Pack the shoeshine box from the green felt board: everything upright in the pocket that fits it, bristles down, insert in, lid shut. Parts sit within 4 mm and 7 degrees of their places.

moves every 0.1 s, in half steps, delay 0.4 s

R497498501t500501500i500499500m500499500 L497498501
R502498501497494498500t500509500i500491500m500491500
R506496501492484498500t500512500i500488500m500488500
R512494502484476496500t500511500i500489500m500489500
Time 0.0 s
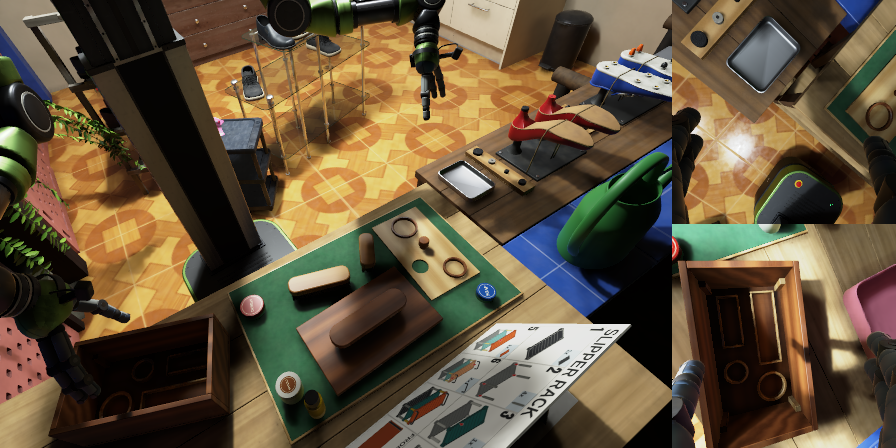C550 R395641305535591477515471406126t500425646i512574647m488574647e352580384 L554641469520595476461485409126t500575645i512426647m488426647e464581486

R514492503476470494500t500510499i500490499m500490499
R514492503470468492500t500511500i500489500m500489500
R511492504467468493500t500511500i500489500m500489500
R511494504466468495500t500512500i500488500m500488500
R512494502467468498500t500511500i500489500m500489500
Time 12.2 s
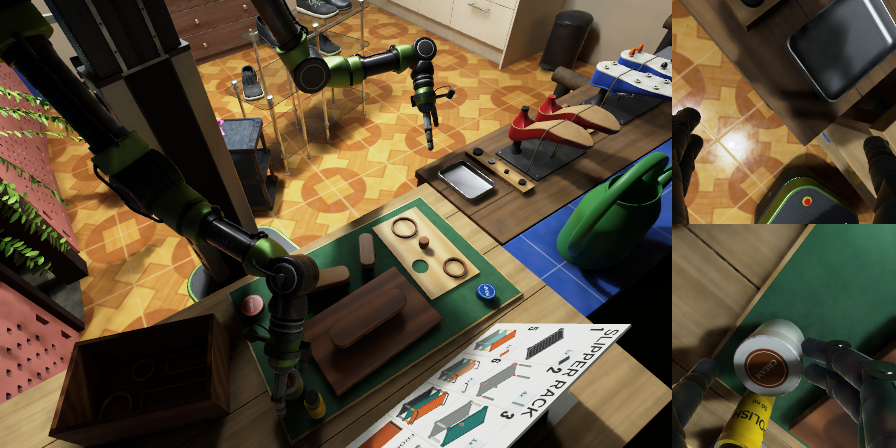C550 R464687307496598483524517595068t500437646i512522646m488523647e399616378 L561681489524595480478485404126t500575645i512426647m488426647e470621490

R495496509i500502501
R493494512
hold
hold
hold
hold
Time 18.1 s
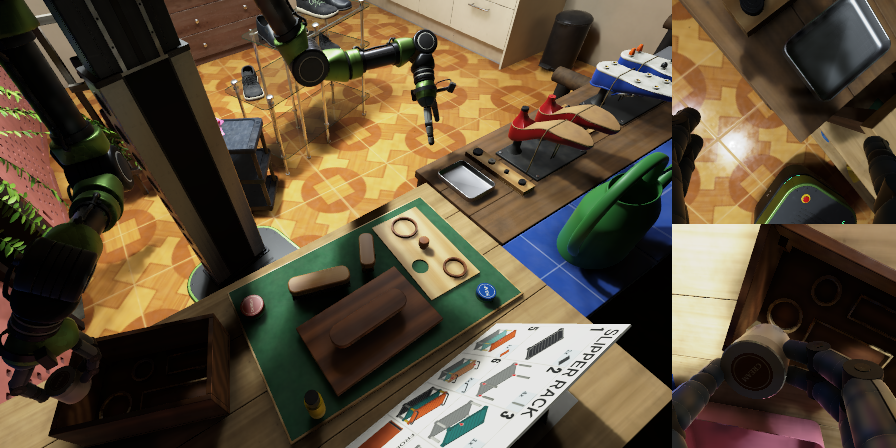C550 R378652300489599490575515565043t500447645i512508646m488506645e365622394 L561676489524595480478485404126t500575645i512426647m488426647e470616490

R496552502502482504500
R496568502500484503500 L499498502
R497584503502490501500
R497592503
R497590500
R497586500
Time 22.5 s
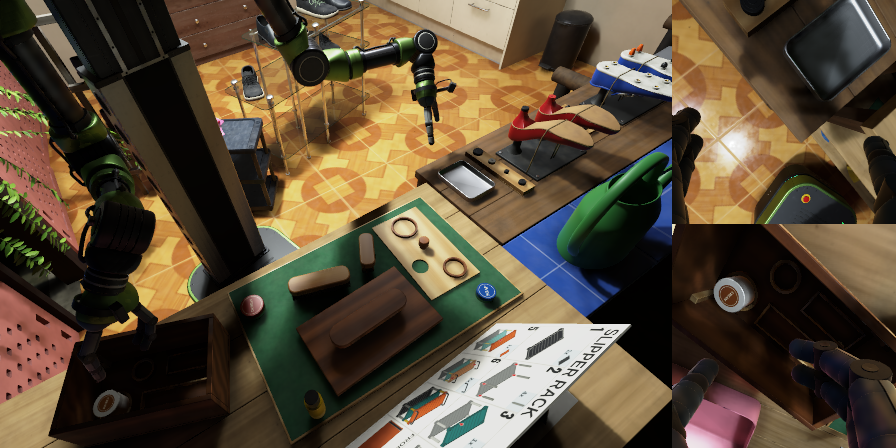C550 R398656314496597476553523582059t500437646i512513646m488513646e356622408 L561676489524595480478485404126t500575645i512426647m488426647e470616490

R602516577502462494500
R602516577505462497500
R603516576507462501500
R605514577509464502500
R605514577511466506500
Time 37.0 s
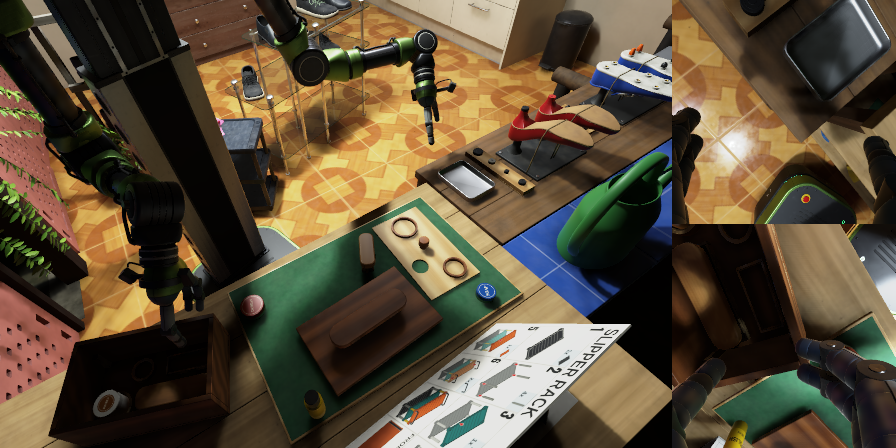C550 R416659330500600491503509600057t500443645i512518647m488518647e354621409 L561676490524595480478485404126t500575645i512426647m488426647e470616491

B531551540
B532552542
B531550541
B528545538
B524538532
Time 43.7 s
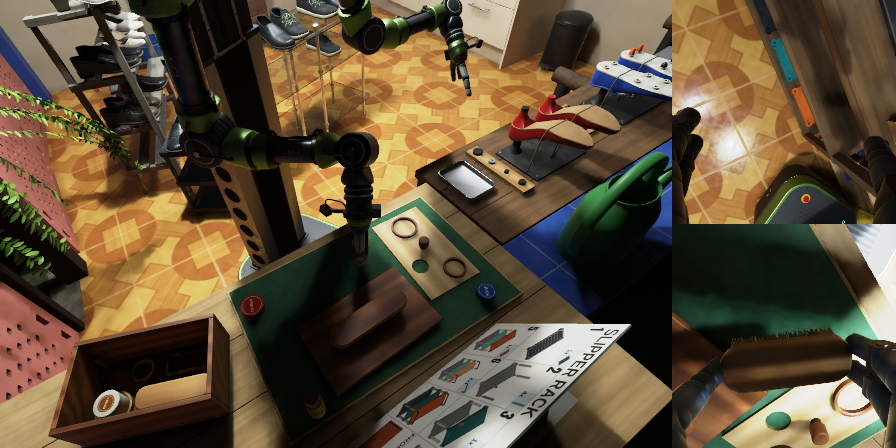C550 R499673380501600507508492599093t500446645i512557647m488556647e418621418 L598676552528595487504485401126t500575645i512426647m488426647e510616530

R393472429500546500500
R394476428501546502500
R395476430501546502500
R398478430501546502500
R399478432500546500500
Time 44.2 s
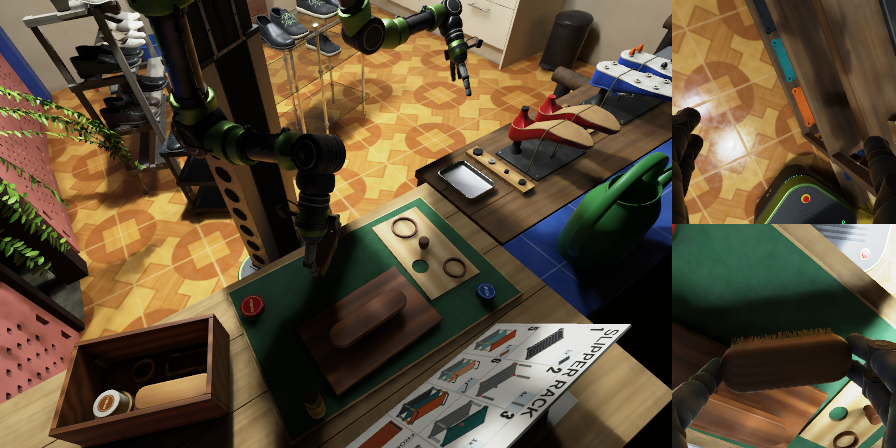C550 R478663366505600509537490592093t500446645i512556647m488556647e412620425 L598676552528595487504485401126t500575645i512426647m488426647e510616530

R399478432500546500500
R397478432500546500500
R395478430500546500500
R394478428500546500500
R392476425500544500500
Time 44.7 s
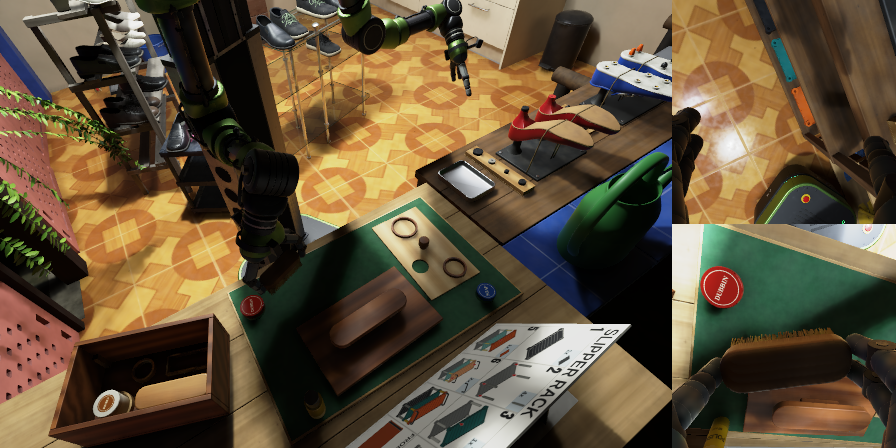C550 R456657352508599508566489574093t500446645i512556647m488556647e417620431 L598676552528595487504485401126t500575645i512426647m488426647e510616530

R389476425501544502500
R389476425501542502500
R390480426500538500500
R390488426500534500500
R400504434500528500500
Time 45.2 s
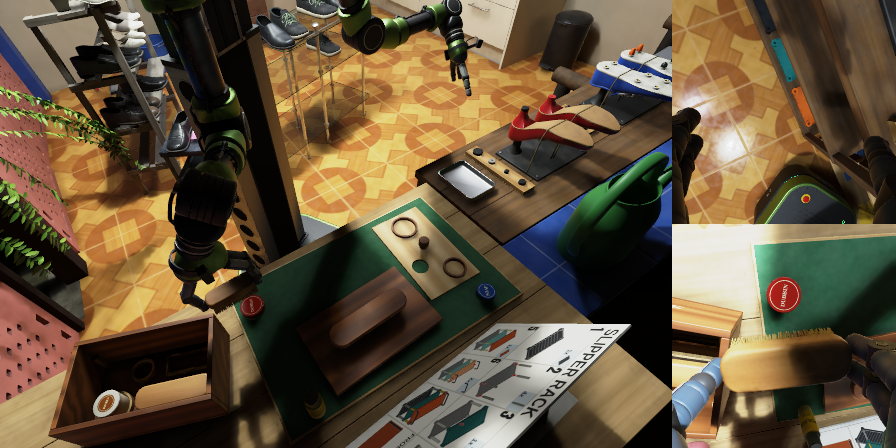C550 R433652337512599506587487548093t500446645i512556647m488556647e426622424 L598676552528595487504485401126t500575645i512426647m488426647e510616530

R420524447500522500500
R447530464
R473522483
R490510493498502501500
hold
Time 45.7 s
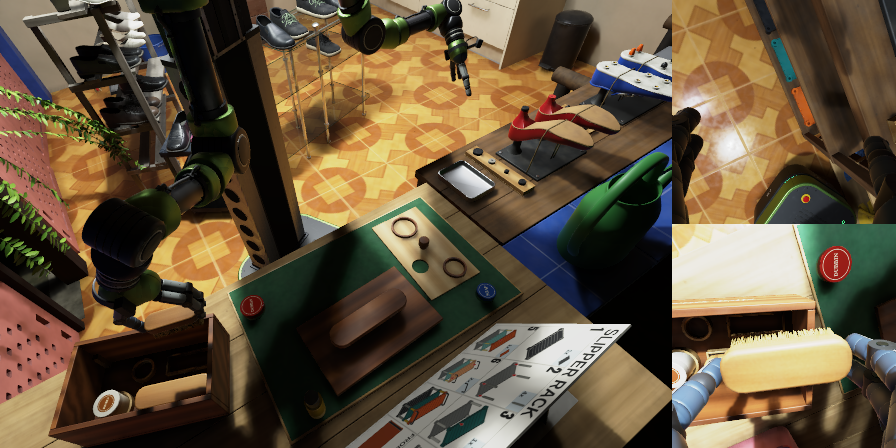C550 R410650322514599503596486523093t500446645i512556647m488556647e428622407 L598676552528595487504485401126t500575645i512426647m488426647e510616530

hold
hold
R496516501
R494534502501500502500
R495554504
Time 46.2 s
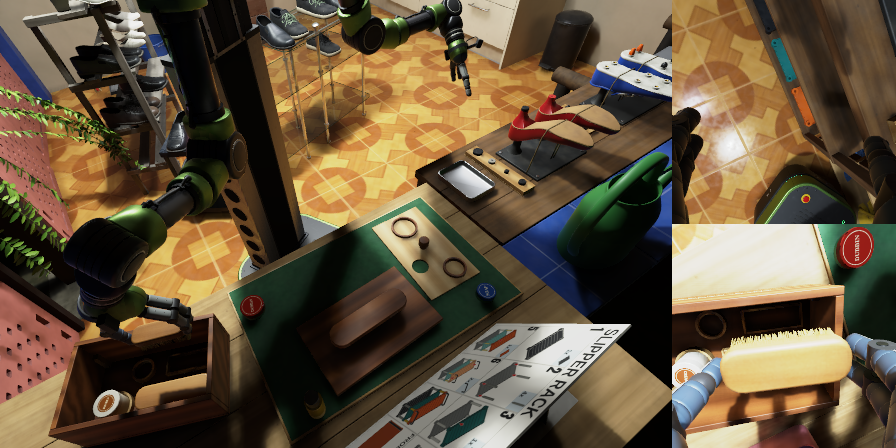C550 R406654319514599502597486519093t500446645i512556647m488556647e427621403 L598676552528595487504485401126t500575645i512426647m488426647e510616530

R497566502
R497574502
R498578501
R498574501
R498566501
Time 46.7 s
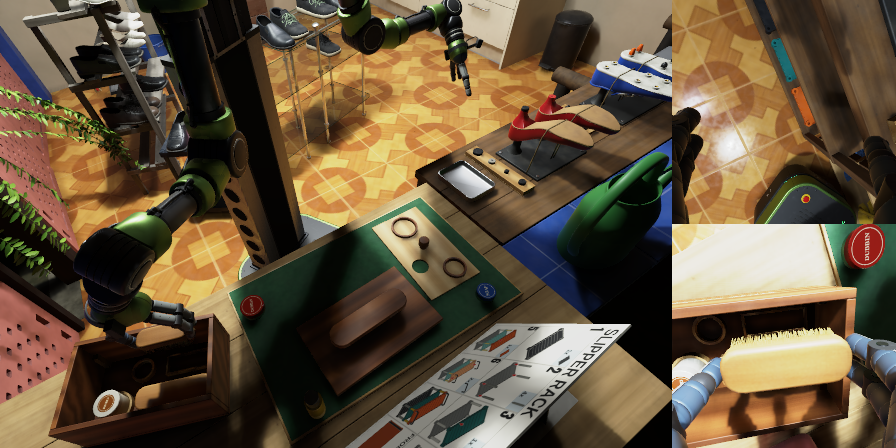C550 R405660319513599503597487519093t500446645i512556647m488556647e427621404 L598676552528595487504485401126t500575645i512426647m488426647e510616530

R497554500
R497542500
R498526501
R498512501
hold
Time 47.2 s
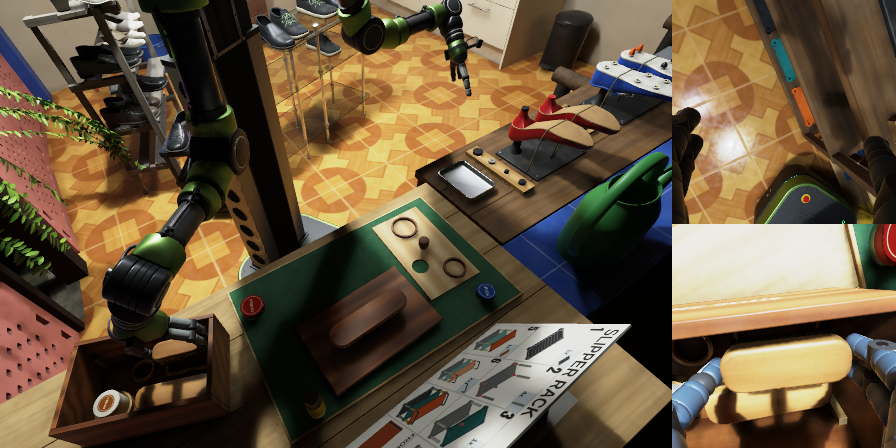C550 R405676319513599503597487519093t500446645i512556647m488556647e427622406 L598676552528595487504485401126t500575645i512426647m488426647e510616530

hold
hold
R497510500
R496522498499502498500
R496526498
R497522500
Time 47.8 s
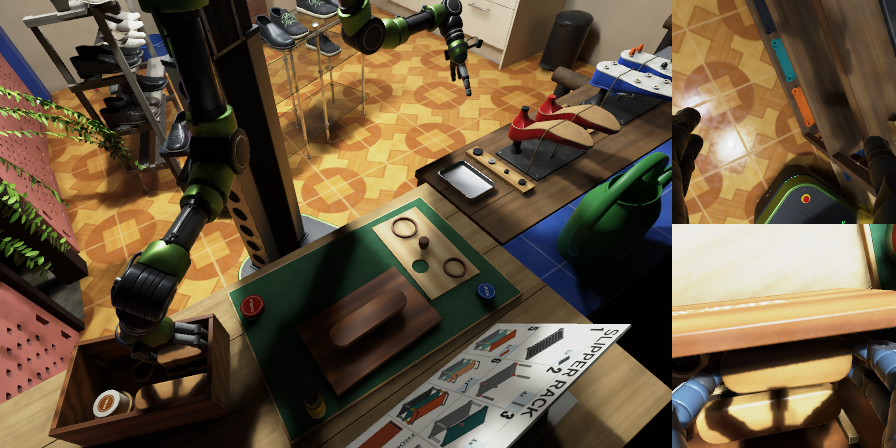C550 R405681319513599503597487519093t500446645i512556647m488556647e427622406 L598676552528595487504485401126t500575645i512426647m488426647e510616530

R498514501
hold
hold
hold
hold
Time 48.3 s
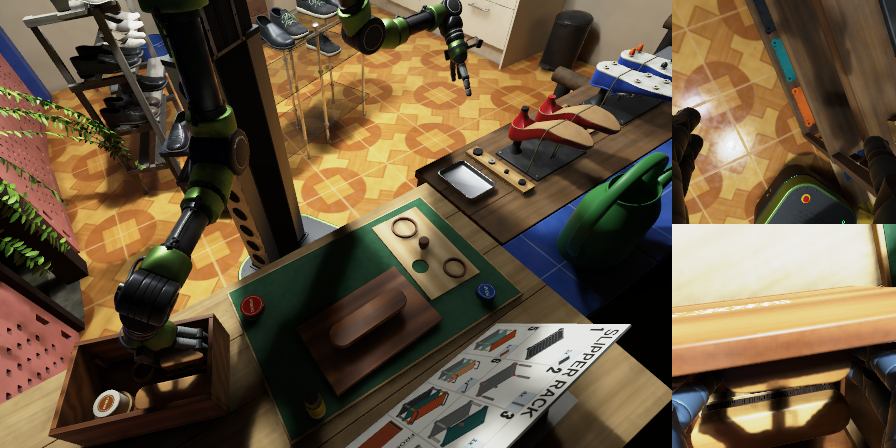C550 R405685319514599502597486518093t500446645i512556647m488556647e427622406 L598676552528595487504485401126t500575645i512426647m488426647e510616530

hold
R497500500t500510501i500491501m500492501
Rt500499500i500500501m500500501
Rt500498500i500502500m500501500
Rt500497500i500503500m500502500
Rt500497500i500503500m500503500
Rt500494500i500504500m500505500
Rt500495500
Rt500497500i500500499m500501500
R498488501i500498500m500499500
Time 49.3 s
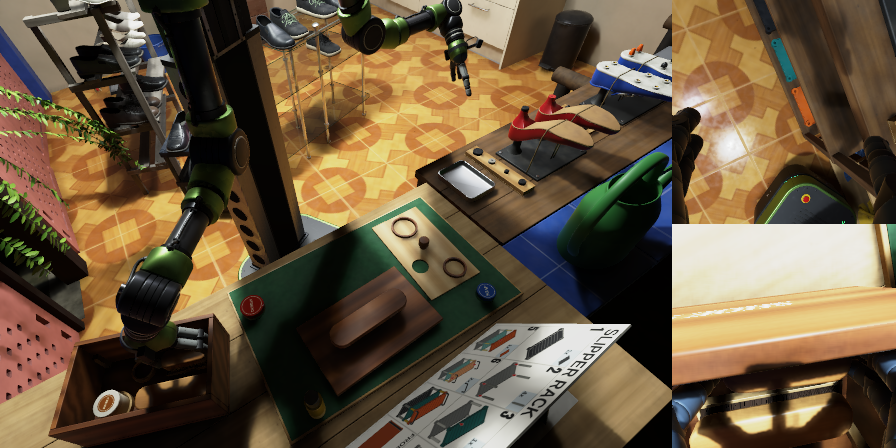C550 R405686319513599502597486518098t500443645i512559647m488558647e427622406 L598676552528595487504485401126t500575645i512426647m488426647e510616530

R498468501
R498442501
R498416501
R502398499498498501500
R506388498492496503500
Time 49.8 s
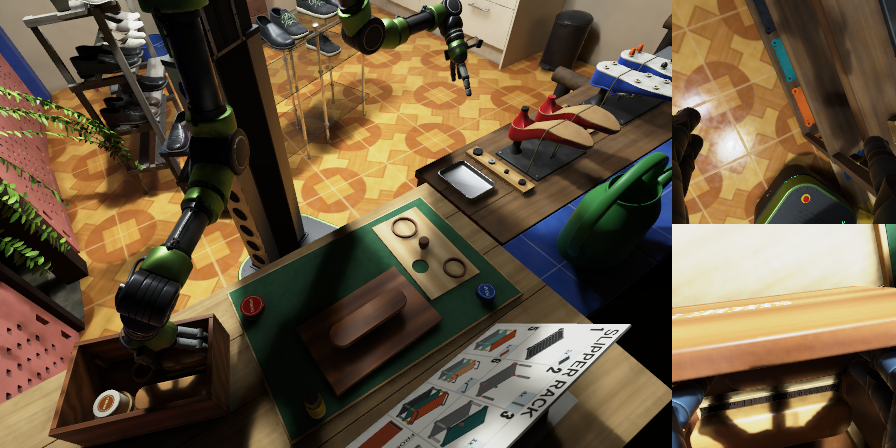C550 R405684319513599502597486518105t500438645i512561647m488561647e427622406 L598676552528595487504485401126t500575645i512426647m488426647e510616530

R521398495482492506500
R543420491471490508500
R563446484465486510500
R576468480463484510500
R588484476461482508500
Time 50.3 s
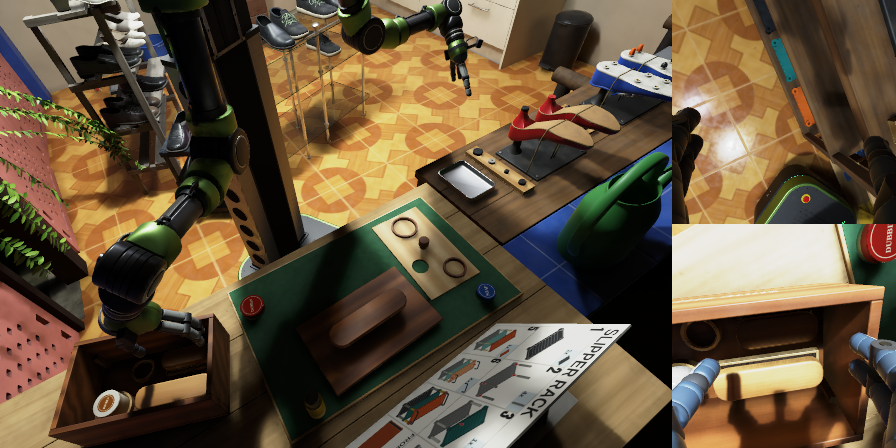C550 R406665319512599499597488520105t500438645i512560647m488561647e427622407 L598676552528595487504485401126t500575645i512426647m488426647e510616530

R599494470461478508500
R607502467469476508500
R613508465476474508500
R618512462489474508500
R618514459500472510500
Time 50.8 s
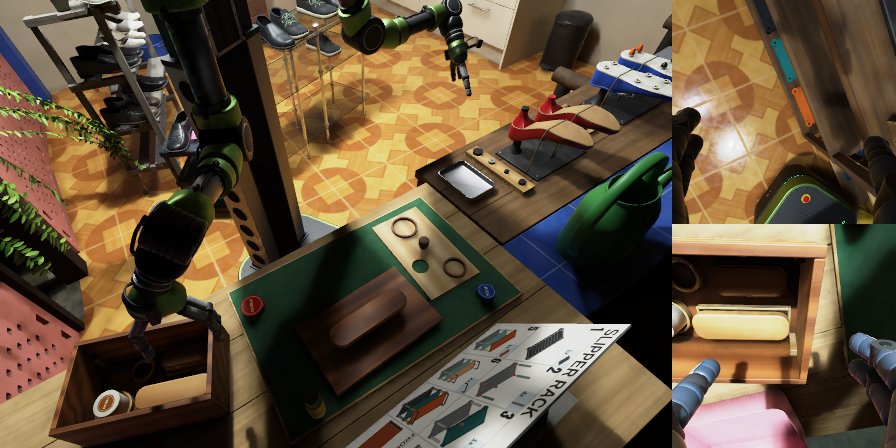C550 R421655314505597475595503532105t500438645i512560647m488561647e428622416 L598676552528595487504485401126t500575645i512426647m488426647e510616530

R617514457514474512500
R614514460523474515500
R610514461530476518500
R604512462533478518500
R596510465532482517500
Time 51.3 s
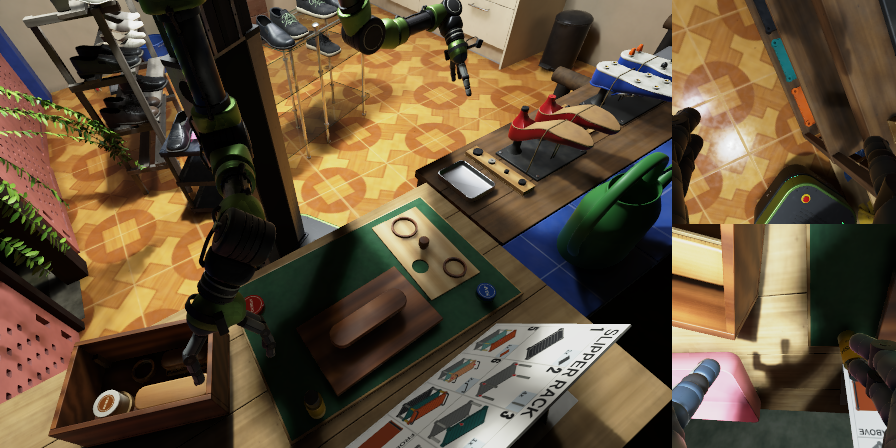C550 R446657305504594465586515549105t500438645i512560647m488561647e429622414 L598676552528595487504485401126t500575645i512426647m488426647e510616530

R585506471527486513500
R564504479519490509500
R535502490511494505500
hold
hold
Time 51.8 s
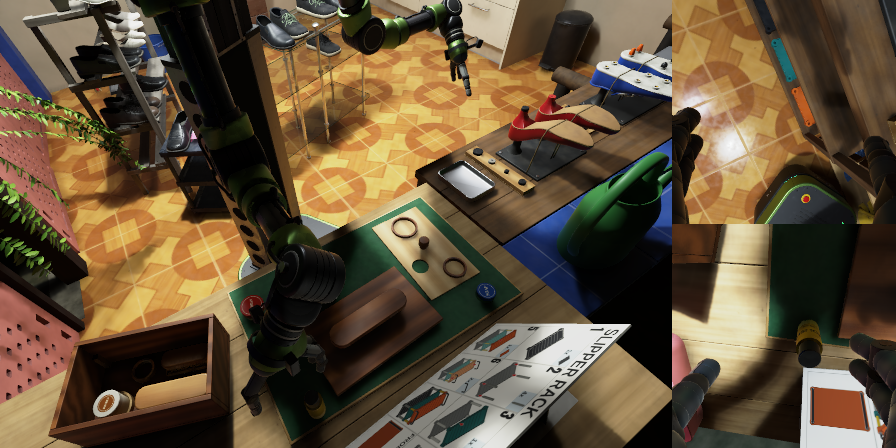C550 R469661296495599487575512565105t500438645i512560647m488561647e441618392 L598676552528595487504485401126t500575645i512426647m488426647e510616530

hold
R497498500
R499500498t500505500i500496500m500497500
R499512498t500512500i500489500m500489500
R499526498500502500500t500512500i500489500
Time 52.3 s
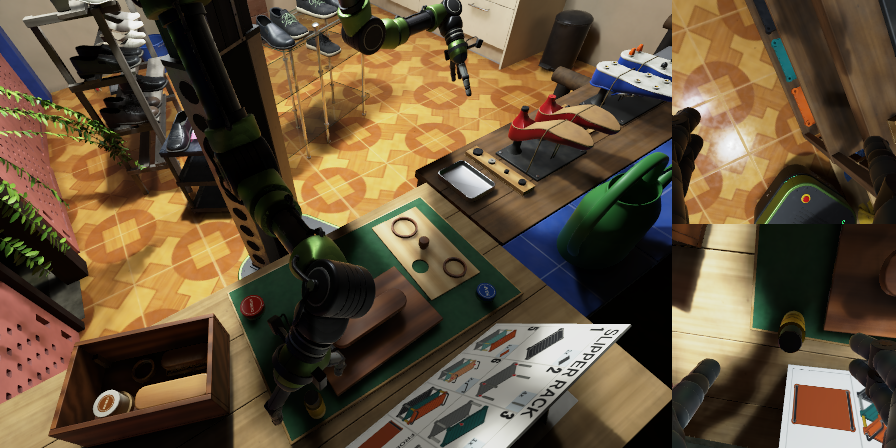C550 R475661294492599493572510568105t500438645i512560647m488561647e447615384 L598676552528595487504485401126t500575645i512426647m488426647e510616530

R498538501t500512500i500489500m500489500
R498544501t500512500i500489500m500489500
R498544501t500512500i500488500m500489500
R498542501t500512500i500488500m500489500
R498536501t500511500i500488500m500489500
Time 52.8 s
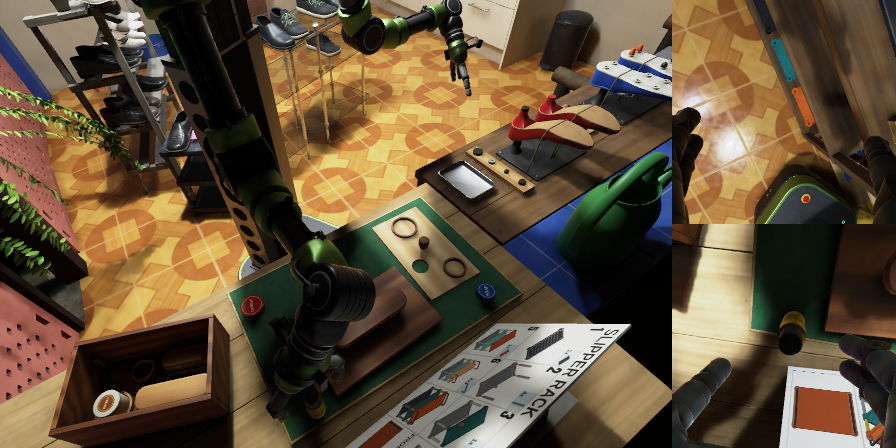C550 R475664294492599493573510568085t500449645i512550647m488552647e447615384 L598676552528595487504485401126t500575645i512426647m488426647e510616529

R498530501t500505500i500495500m500489500
Rt500504500i500495500m500495500
R497508500t500501500i500499500m500499500
Rt500506499i500495499m500498499
Rt500501500i500499500
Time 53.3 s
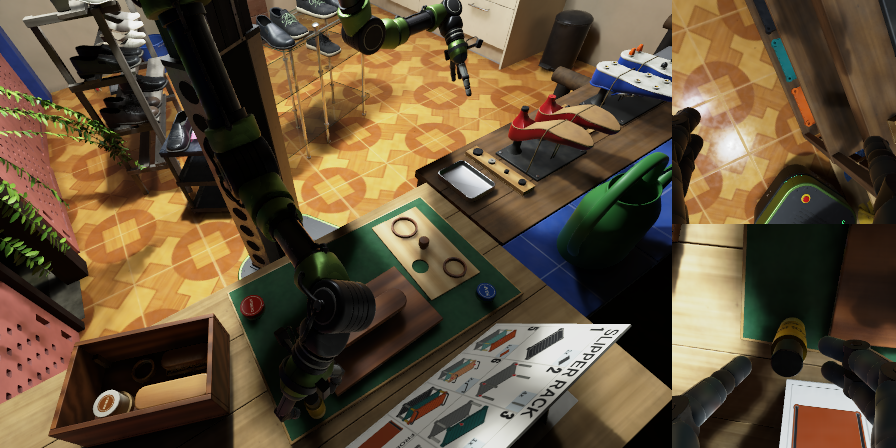C550 R475673294492599493573510568052t500466646i512534647m488536647e447615384 L598676552528595487504485401126t500575645i512426647m488426647e510616529

Rt500505499i500496499m500494499
Rt500499500i500499500m500499500
Rt500504500i500495500m500496500
Rt500504500m500496500
Ri500496500
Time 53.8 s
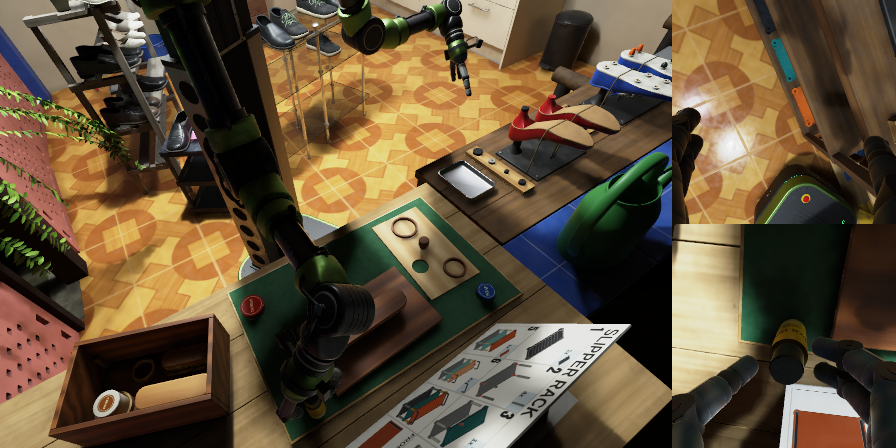C550 R475675294492599493573510568043t500470645i512530647m488531646e447615384 L598676552528595487504485401126t500575645i512426647m488426647e510616529

Rt500504500i500495500m500496500
Rt500504500i500495500m500496500
Rm500496500
Rt500504500i500495500m500496500
Rt500504500i500495500m500496500
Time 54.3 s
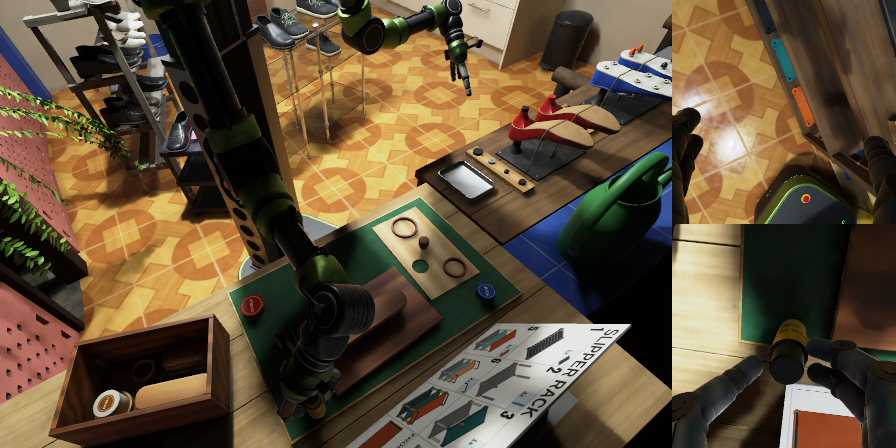C550 R475675294492599493573510568034t500475645i512525646m488526646e447615384 L598676552528595487504485401126t500575645i512426647m488426647e510616529

Rm500496500
Rt500504500i500495500m500496500
Rt500499500i500501500m500496500
Rt500502500i500498499m500499500
Rt500507497i500494497m500495498
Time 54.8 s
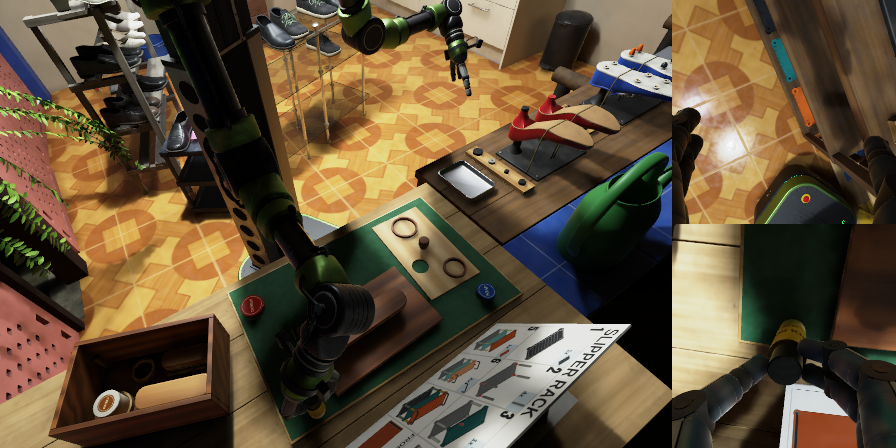C550 R475675294492599493573510568022t500480645i512519647m488520646e447615384 L598676552528595487504485401126t500575645i512426647m488426647e510616529

Rt500511496i500491497m500493497
R498486501
R498466501i500491497m500492497
R491438501500502500500t500507498i500491497
R482412503500508500500
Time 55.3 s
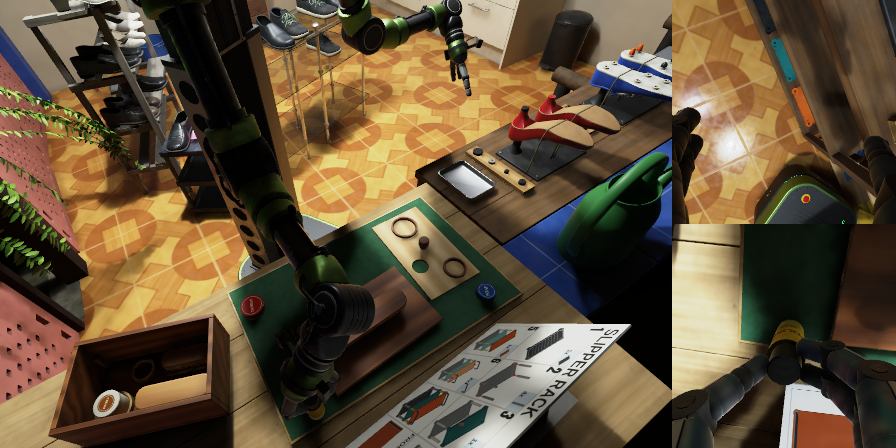C550 R475675294492599493573510568020t500481645i512518646m488518646e447615384 L598676552528595487504485401126t500575645i512426647m488426647e510616529

R461398508500512500500t500508498i500490497
R435398512500516500500t500510497m500492498
R411410517500518500500t500512496i500489496m500491497
R394426520500518500500t500512495i500488496m500490497
R382442524501520502500t500513495
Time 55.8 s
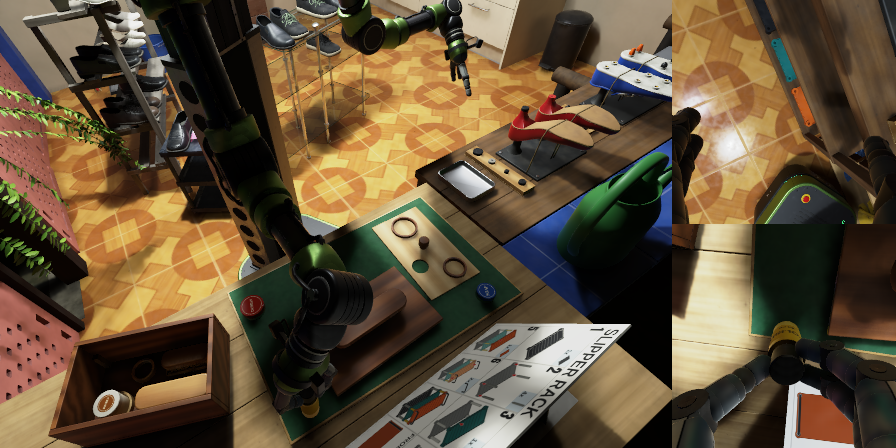C550 R474664294492599493574510566017t500483644i512517646m488517646e447615384 L598676552528595487504485401126t500575645i512426647m488426647e510616529

R373456525501522502500t500512495
R371468526501522502500
R370476525501524502500
R368480526501524502500
R368482526500524500500
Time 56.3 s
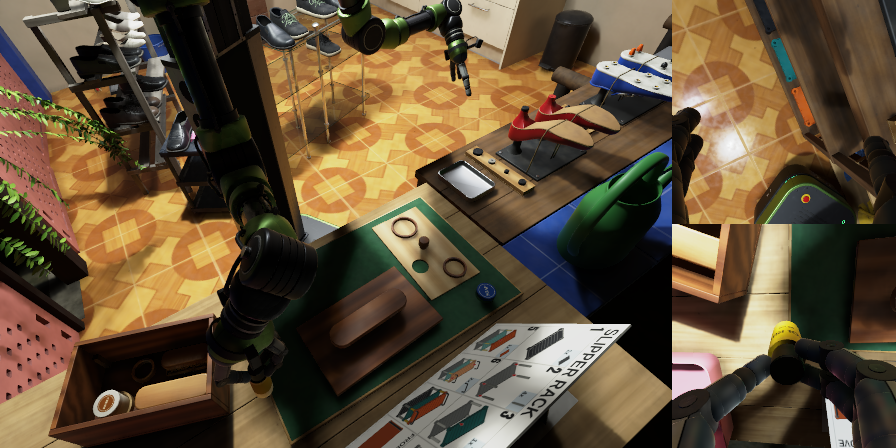C550 R453646299492599494583510555016t500483644i512517646m488517646e441617388 L598676552528595487504485401126t500575645i512426647m488426647e510616530

R367484527500522500500
R368484526501522502500
R368484526500522503500
R368486526500522503500
R368490526500520503500
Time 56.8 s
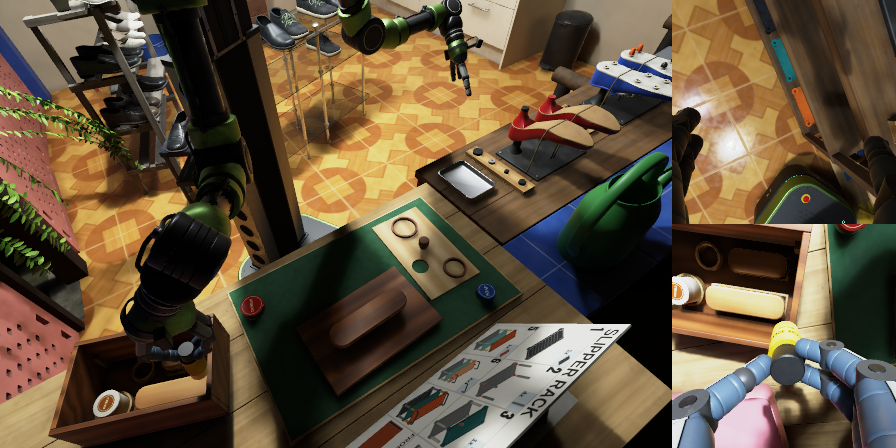C550 R425641305491600496591510540016t500484644i512517646m488517646e433619393 L598676552528595487504485401126t500575645i512426647m488426647e510616530

R368496526501516502500
R383512522500514500500
R407530518500510500500
R439536512
R469524508
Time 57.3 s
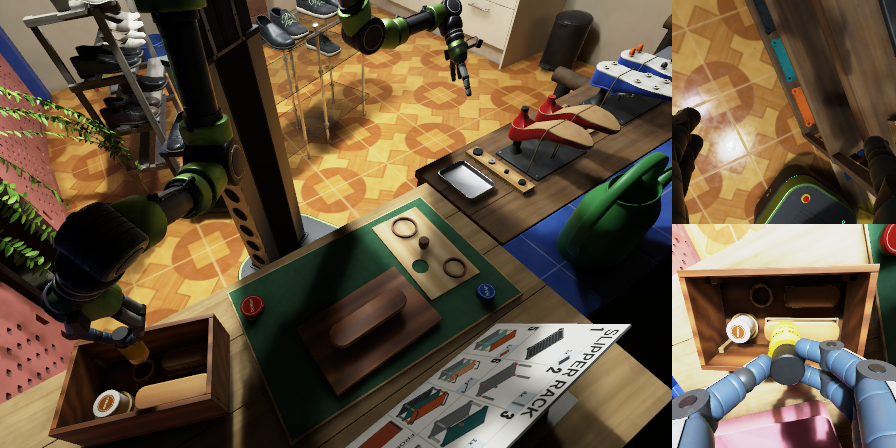C550 R397639311490599497596510525016t500484644i512517646m488517646e427620396 L598676552528595487504485401126t500575645i512426647m488426647e510616530

R488510504t500511496i500487495m500489496
hold
hold
R497512500504500495500
R494526499506500488500
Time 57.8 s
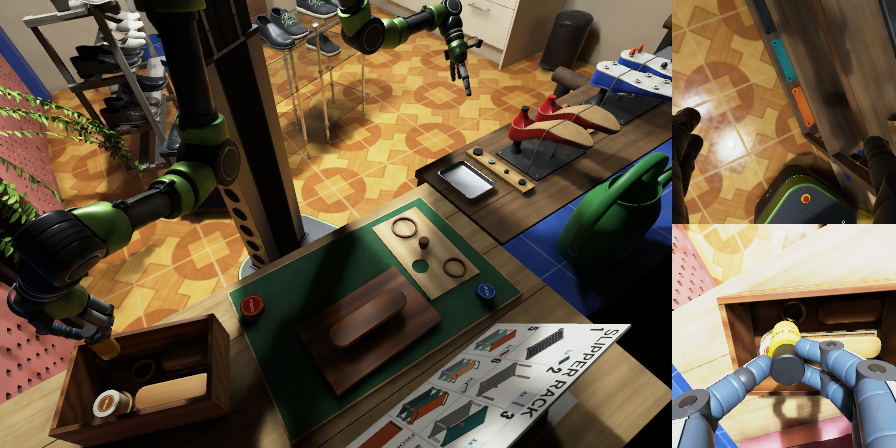C550 R381644315490600498598510520016t500484644i512517646m488517646e424620397 L598676552528595487504485401126t500575645i512426647m488426647e510616530

R494546499507500485500
R494562499505500486500
R496576501
R497582502
R500578503
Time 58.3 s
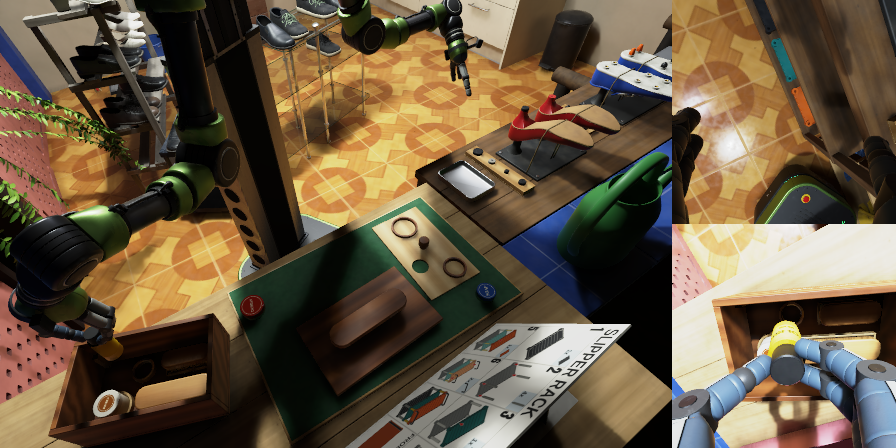C550 R381647315494600500598506520016t500483644i512517646m488517646e423620397 L598676552528595487504485401126t500575645i512426647m488426647e510616530

R500568503
R498556501
R498544501500500500500
R498528501
R498512501
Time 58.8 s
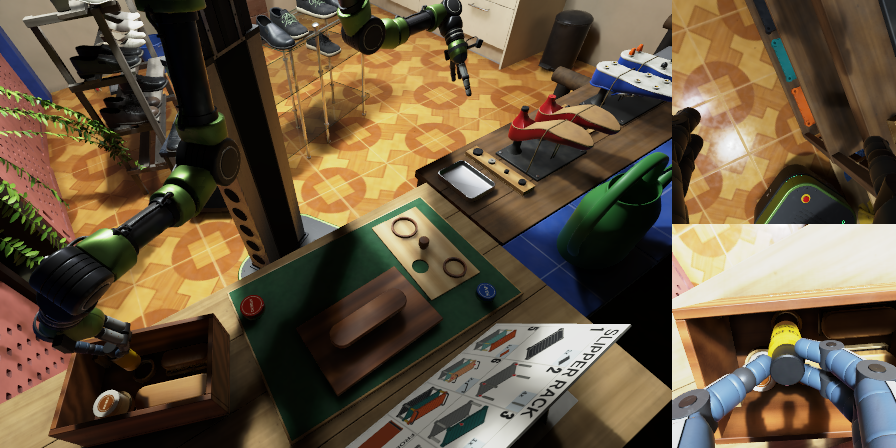C550 R381663315499600502598501520016t500483644i512517646m488517646e423620398 L598676552528595487504485401126t500575645i512426647m488426647e510616530

hold
hold
R499510498499500498500
R499520498499500496500
R497524500
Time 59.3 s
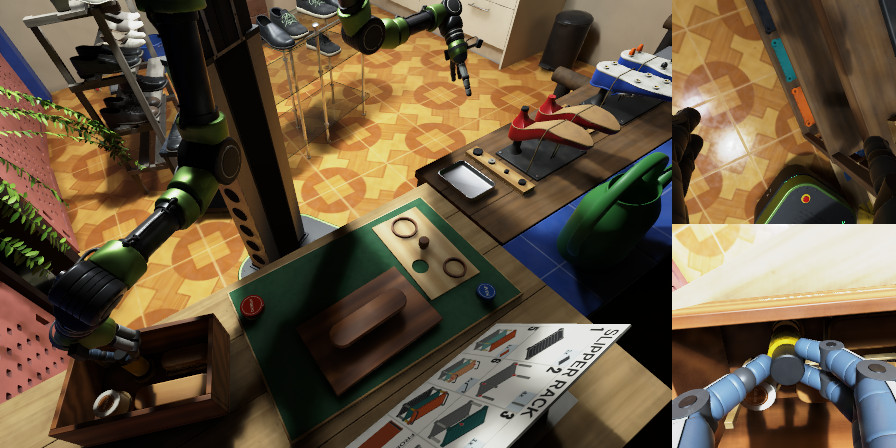C550 R381671315499600502598501520016t500483644i512517646m488517646e424621399 L598676552528595487504485401126t500575645i512426647m488426647e510616530

R498522501
hold
R498506501
hold
hold
Rt500506498i500493498m500495498
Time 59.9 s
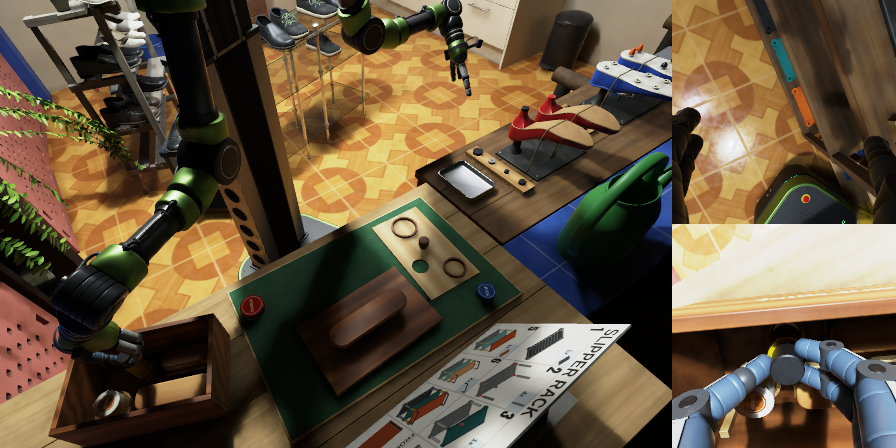C550 R381674315501600502598499520016t500483644i512517646m488517646e423621399 L598676552528595487504485401126t500575645i512426647m488426647e510616530

Rt500499500i500499500m500499500
Rt500498500i500502500m500502500
Rt500498500i500503500m500503500
Rt500497500i500504500m500504500
Rt500495500i500506500m500506500
Rt500495501m500507501
Rt500496501m500504501
Rt500497501
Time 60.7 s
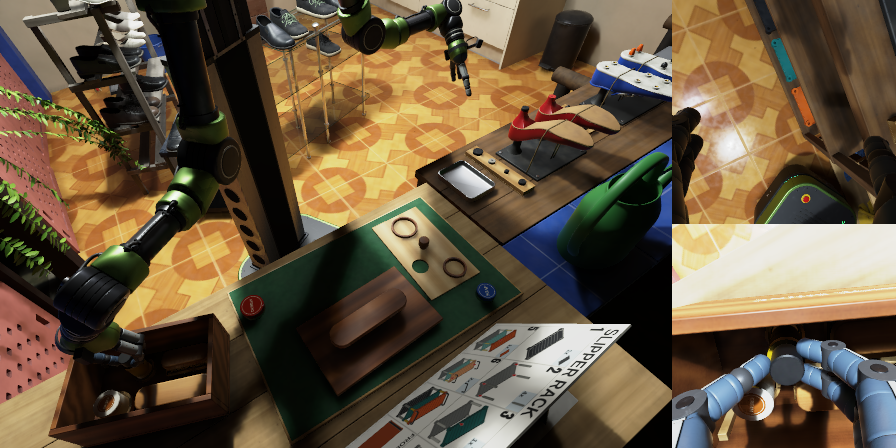C550 R381675315501600502598499520020t500481645i512519646m488518646e423621399 L598676552528595487504485401126t500575645i512426647m488426647e510616530

hold
R498488501
R498468501
R502442503500498500500
R512420506500494500500
R534416517500488500500
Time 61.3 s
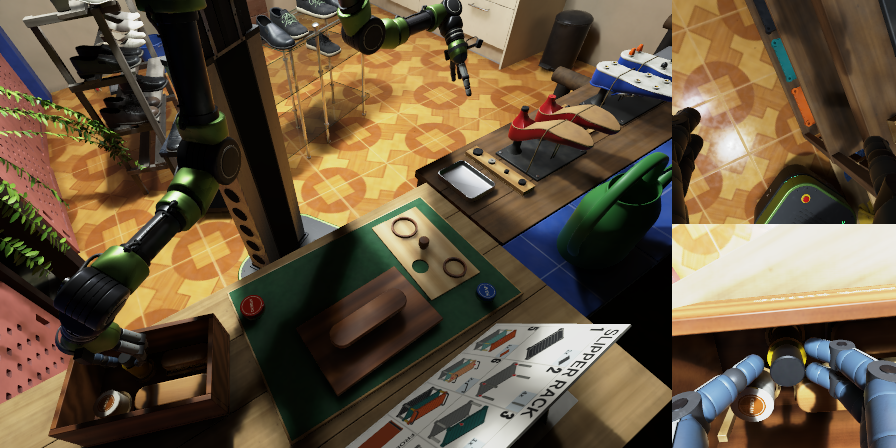C550 R381675315501600502598499520033t500475646i512525646m488525647e423621399 L598676552528595487504485401126t500575645i512426647m488426647e510616530

R566430534500482500500
R593454547500476500500
R606476554500472500500
R612492557499470498500
R612502557500468497500
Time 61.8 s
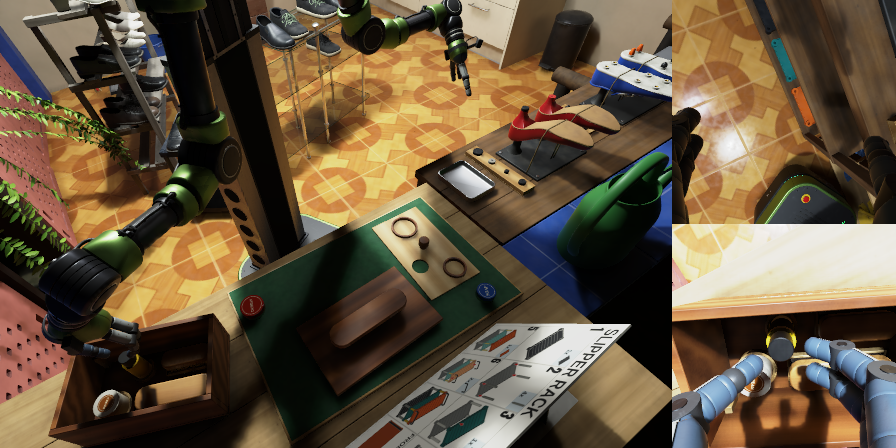C550 R383663316500600502597499523033t500474646i512525646m488525647e424621400 L598676552528595487504485401126t500575645i512426647m488426647e510616530

R612510557500466497500
R612514557502466499500
R612516557500464497500
R612516557500462497500
R612516557500462497500
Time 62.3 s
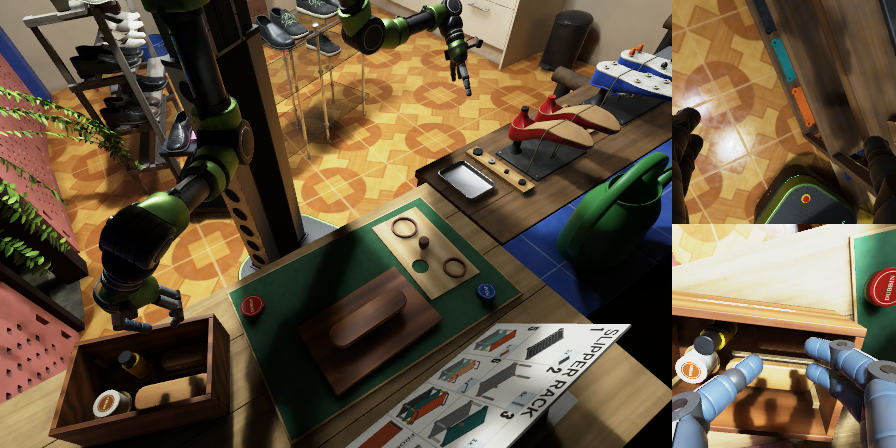C550 R406657326499600501591500542033t500474646i512525646m488525647e429622416 L598676552528595487504485401126t500575645i512426647m488426647e510616530

R614516556499460498500
R614516556499460498500
R614518556500458497500
R612518557500458497500
R612516557500458497500
